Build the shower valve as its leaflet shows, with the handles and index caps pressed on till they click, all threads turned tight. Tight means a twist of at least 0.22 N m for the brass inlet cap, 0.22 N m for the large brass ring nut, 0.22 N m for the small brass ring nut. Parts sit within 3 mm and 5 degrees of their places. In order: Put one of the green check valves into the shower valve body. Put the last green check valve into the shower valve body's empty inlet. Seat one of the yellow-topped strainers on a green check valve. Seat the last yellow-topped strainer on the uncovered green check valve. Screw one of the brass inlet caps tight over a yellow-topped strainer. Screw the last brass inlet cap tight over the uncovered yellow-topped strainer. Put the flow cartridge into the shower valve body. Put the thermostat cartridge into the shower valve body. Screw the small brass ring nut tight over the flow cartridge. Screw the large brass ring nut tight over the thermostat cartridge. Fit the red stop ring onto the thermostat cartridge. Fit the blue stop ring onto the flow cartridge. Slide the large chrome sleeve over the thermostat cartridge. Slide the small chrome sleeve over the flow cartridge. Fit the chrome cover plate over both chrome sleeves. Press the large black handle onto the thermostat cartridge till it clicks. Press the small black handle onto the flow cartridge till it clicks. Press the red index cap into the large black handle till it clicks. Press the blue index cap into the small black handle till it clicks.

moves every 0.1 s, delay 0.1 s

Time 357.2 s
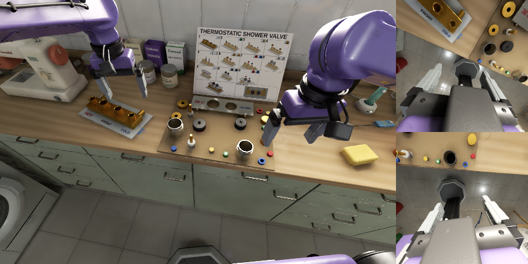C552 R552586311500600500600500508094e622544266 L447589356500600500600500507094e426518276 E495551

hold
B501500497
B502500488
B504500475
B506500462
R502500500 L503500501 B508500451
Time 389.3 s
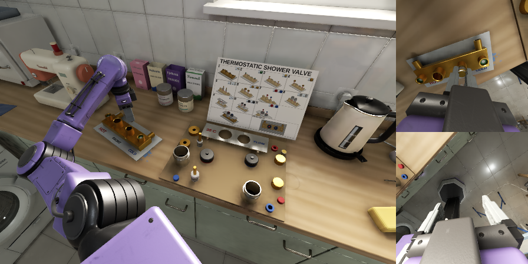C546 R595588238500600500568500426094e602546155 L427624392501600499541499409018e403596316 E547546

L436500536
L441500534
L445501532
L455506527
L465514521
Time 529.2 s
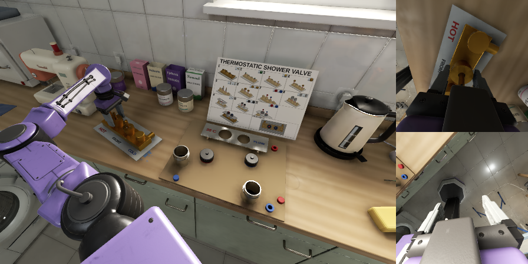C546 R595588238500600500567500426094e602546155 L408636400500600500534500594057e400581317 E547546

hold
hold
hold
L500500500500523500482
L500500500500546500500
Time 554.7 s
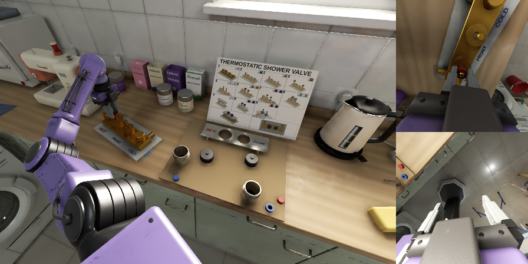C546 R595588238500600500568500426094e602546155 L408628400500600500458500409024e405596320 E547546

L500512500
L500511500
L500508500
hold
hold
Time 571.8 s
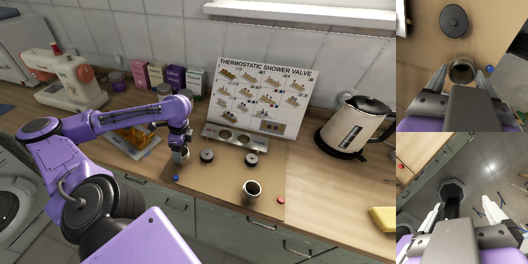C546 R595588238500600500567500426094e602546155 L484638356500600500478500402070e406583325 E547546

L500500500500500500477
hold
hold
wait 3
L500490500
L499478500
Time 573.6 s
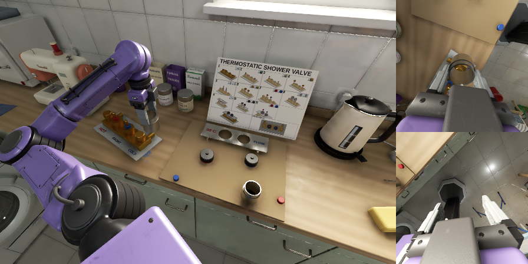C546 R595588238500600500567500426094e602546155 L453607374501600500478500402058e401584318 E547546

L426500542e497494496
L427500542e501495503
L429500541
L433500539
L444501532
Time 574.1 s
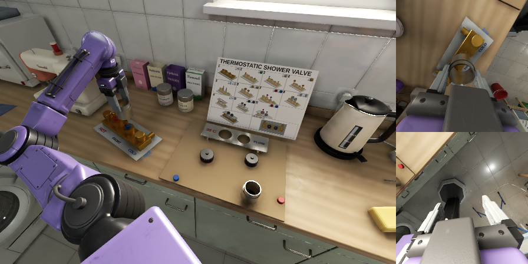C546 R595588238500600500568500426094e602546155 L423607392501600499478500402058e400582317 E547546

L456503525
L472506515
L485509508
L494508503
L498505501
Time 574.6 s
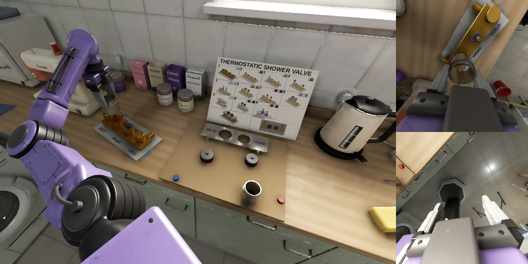C546 R595588238500600500567500426094e602546155 L409609400500600500478500402058e403583321 E547546

hold
hold
hold
L500501500
L500504500
L500516500
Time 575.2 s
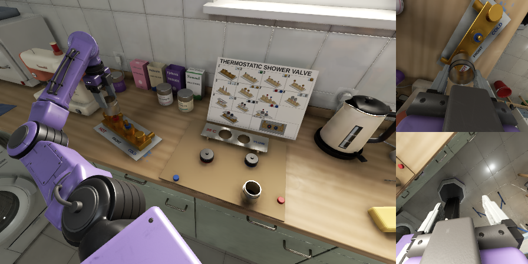C546 R595588238500600500567500426094e602546155 L408610400500600500478500402058e403583321 E547546

L500527500
L500531499
L500527500
L500520499
L500515499
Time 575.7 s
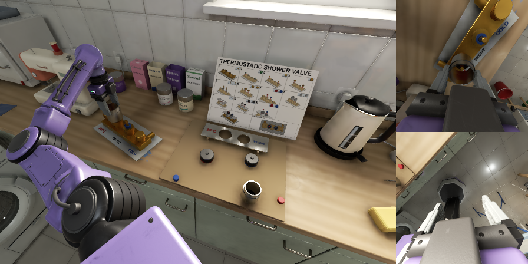C546 R595588238500600500568500426094e602546155 L408620400500600500478500402058e402586319 E547546

L501511499
L500510500
L500511500
L500511500
L500511500
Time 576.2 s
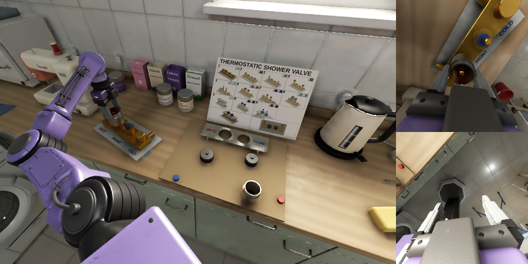C546 R595588238500600500568500426094e602546155 L408626400500600500478500402058e402588318 E547546

L500511500
L500511500
L500510500
L500507500
hold
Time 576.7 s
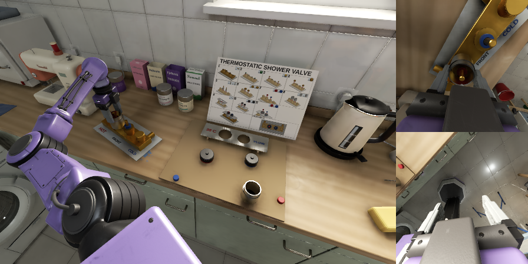C546 R595588238500600500567500426094e602546155 L408631400500600500478500402058e401589318 E547546

hold
hold
L500500499500500500510
hold
hold
hold
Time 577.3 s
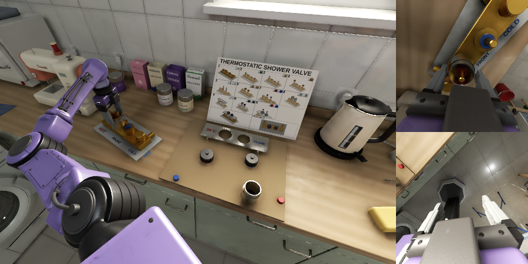C546 R595588238500600500567500426094e602546155 L408631400500600500478500402068e401589318 E547546

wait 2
L500490500
L500479500
L500470500
L501469499
L505477497e501497502
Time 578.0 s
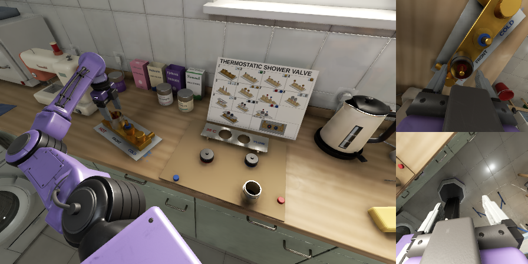C546 R595588238500600500567500426094e602546155 L408624400500600500478500402068e401588318 E547546

L512488493500500500496e499501499
L524496486
L537499478
L551500469
L562500463
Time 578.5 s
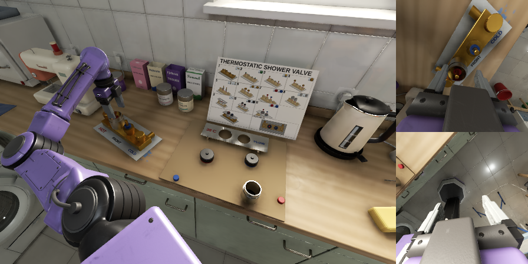C546 R595587238500600500568500426094e602546155 L417620395500600501478501402064e400587316 E547546

L569500459
L572500457
L573500456e500494501
L573501456
L573501456
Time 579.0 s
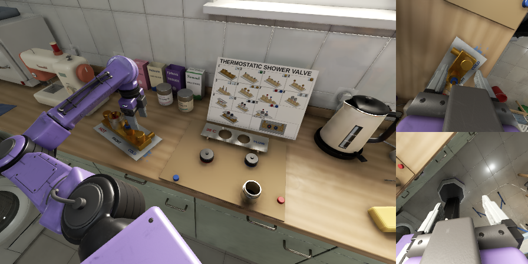C546 R595588238500600500567500426094e602546155 L445620378499600501478501402064e397586312 E547546

L573501456
L574500456
L574500455
L574500455
L573500455
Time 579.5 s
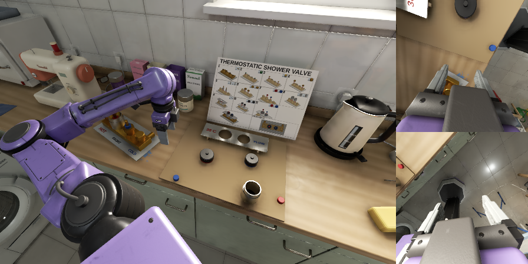C546 R595588238500600500567500426094e602546155 L476620360499600501478501402064e402581320 E547546

L573500456
L573500455499500499500
L573500455
L573500455
L573500455
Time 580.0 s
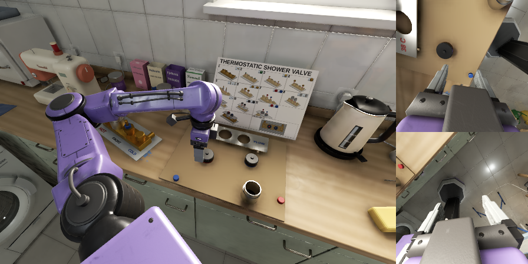C546 R595588238500600500567500426094e602546155 L506620342499600501478500402064e420575339 E547546

L573500455
L571500456e580484522
L566502459e579488513
L556509465e566497507
L544516473
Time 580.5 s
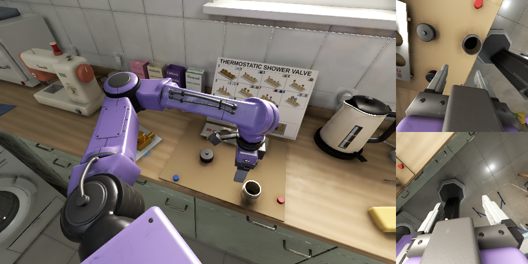C546 R595588238500600500567500426094e602546155 L534620324499600500478500402064e453567351 E547546

L528521482
L515520490
L506514496
L502507499
hold
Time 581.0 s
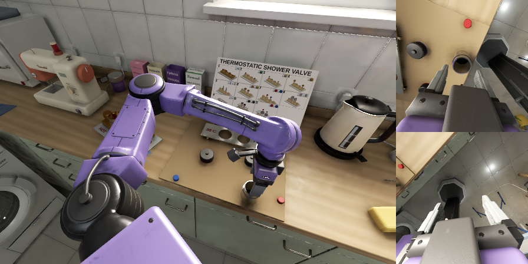C546 R595588238500600500568500426094e602546155 L544627318500600500478500402064e467568351 E547546

hold
hold
L500502500
L500505500
L500514500
L500522500
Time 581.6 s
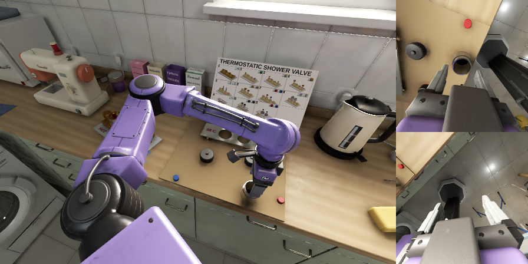C546 R595588238500600500567500426094e602546155 L544629318500600500478500402064e467569351 E547546

L500526500
L500523500
L500515500
Le501508500
L500502500
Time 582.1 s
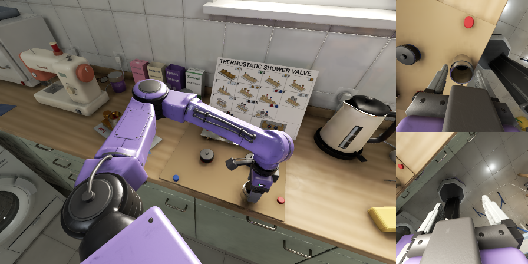C546 R595588238500600500567500426094e602546155 L544638318500600500478500402064e468572351 E547546

hold
hold
hold
L500500500500500500477
hold
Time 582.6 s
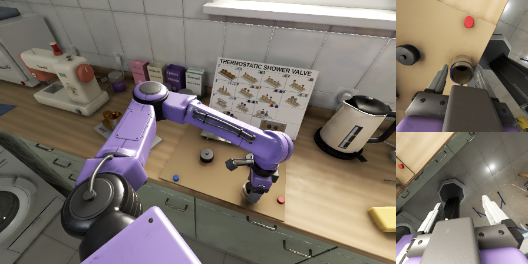C546 R595588238500600500567500426094e602546155 L544638318500600500478500402059e468574352 E547546

hold
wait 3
L500489500
L499476500
L494457503
L487444508e483475498
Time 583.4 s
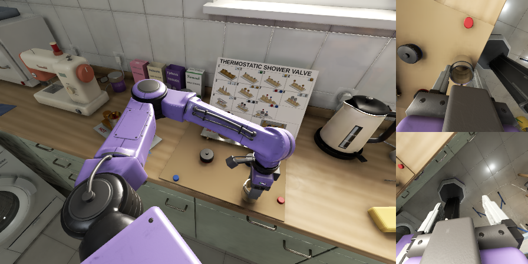C546 R595588238500600500567500426094e602546155 L544633318500600500478500402052e468572351 E547546

L473436517e465475497
L458437526e450482495
L443450535
L432467541
L427484544
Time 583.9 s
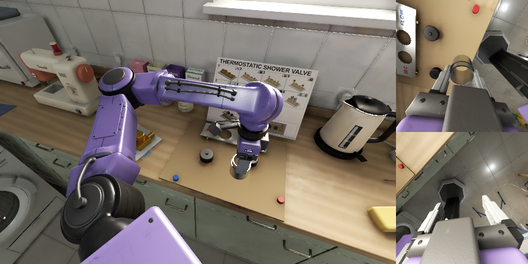C546 R595588238500600500568501426094e602546155 L529610327501600500478501402052e452564350 E547546

L425494545
L424499545
L423500545
L423500545
L422500545
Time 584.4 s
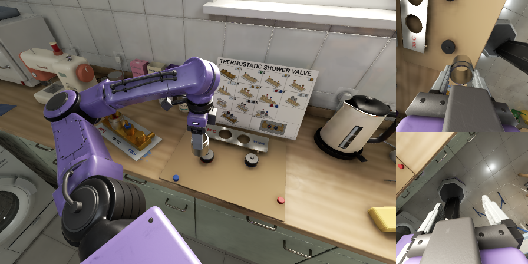C546 R595588238500600500568501426094e602546155 L498607346501600500478500402052e420573339 E547546

L422501544e460523458
L422501544e468519461
L422501543
L422501543
L422501543e485503476
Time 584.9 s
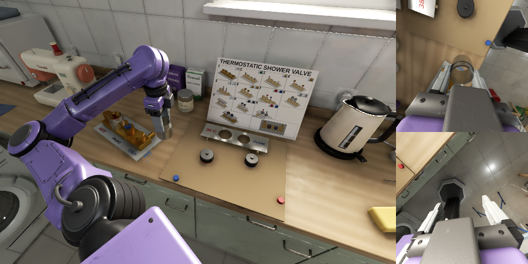C546 R595588238500600500567500426094e602546155 L467607365501600500478500402052e403583322 E547546

L423500543e487494480
L424500541e491491486
L428499538e494494490
L438500532e498497497
L452502526
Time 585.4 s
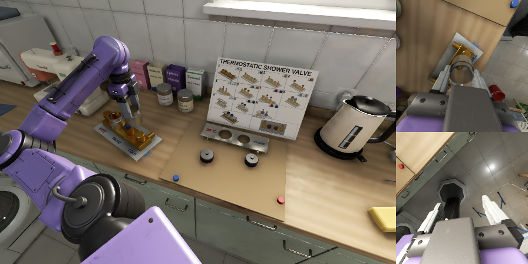C546 R595588238500600500567500426094e602546155 L436607382501600499478500402052e398583314 E547546

L469507517
L483510509
L493509504
L498505501
hold
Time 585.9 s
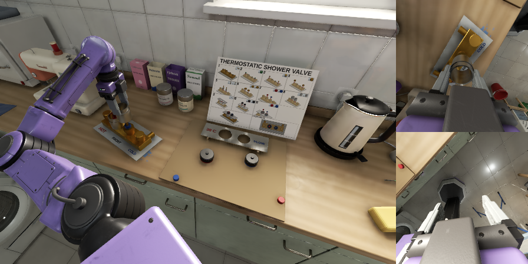C546 R595587238500600500567500426094e602546155 L425610388500600500478500402052e398584314 E547546

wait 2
L500501500
L499504500
L499515500
L500526500
L500531499
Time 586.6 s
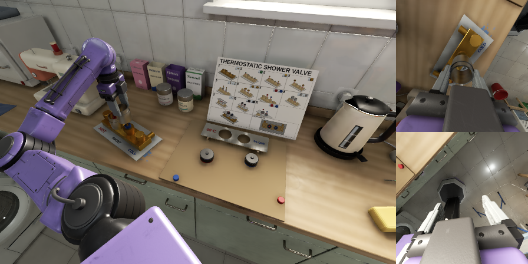C546 R595587238500600500568500426094e602546155 L425611388500600500478500402052e398585314 E547546

L500528500
L500521500
L500515500
L500512499
L500511499
